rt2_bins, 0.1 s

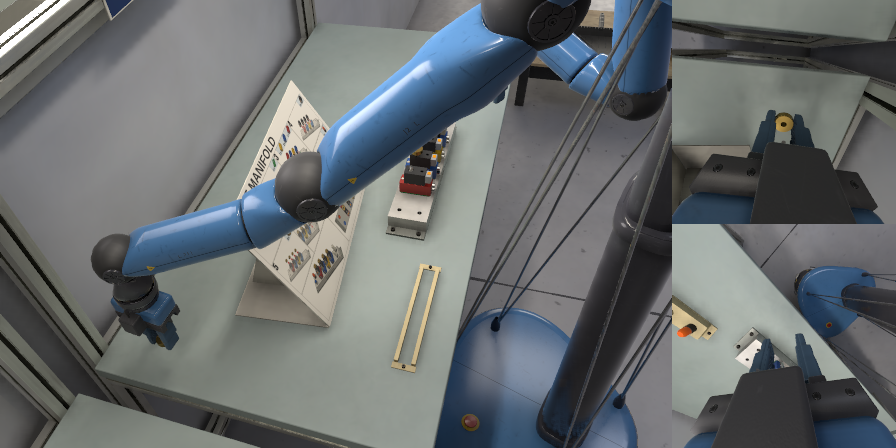R 294 -270 139, 0 0 -100, -96 27 0, 33. L 527 584 75, 0 0 -100, 98 19 0, 25. Base. Camera -110 828 953, 44 -52 -73, -82 -56 -9

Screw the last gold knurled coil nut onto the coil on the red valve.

0 128 128 128 128 128 128 166 128 128 131 128 128 128 255 128 128 128
